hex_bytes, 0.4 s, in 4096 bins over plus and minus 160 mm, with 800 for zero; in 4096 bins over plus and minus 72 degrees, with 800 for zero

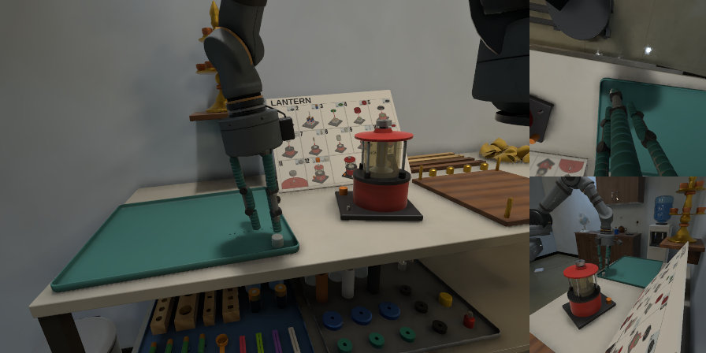R -8 229 452, 12 99 0, -50 6 -86, 36. Base. Camera 286, -2 30 95, 100 7 0

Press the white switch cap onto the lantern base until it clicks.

80A80D88E800800800B70800800800
